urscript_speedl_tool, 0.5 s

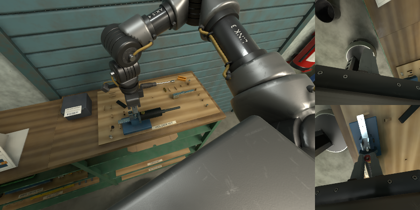R -99 449 333, 1 100 0, -29 0 96, 15. L -499 401 74, 0 100 0, 36 0 93, 0. Base. Head -30 52. Camera 593, 0 79 62, 100 0 0

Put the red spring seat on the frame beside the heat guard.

speedl(in_tool([0.000, 0.001, 0.033, 0.01, 0.01, -0.01]), a=5) # right
rq_move(255) # right
speedl(in_tool([0.000, 0.000, 0.000, 0.00, 0.00, 0.00]), a=5) # left
rq_move(254) # left
set_base([0.000, 0.000, 0.000])
set_head([0.00, 0.00])
